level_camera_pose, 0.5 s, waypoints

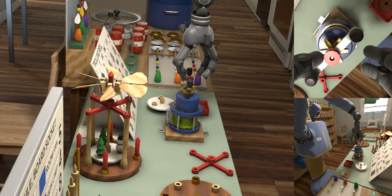R 196 593 1514, 0 100 0, 81 0 59, 60, tips 0 -42 168, 15 41 171, -15 41 171. Base. Camera 807, 3 41 91, 100 -7 0
R549648628500600500581500559060t500500500i500500500m500500500 B500500500

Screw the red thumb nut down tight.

R548651627500600500582500558048t500504492i500491489m500492489
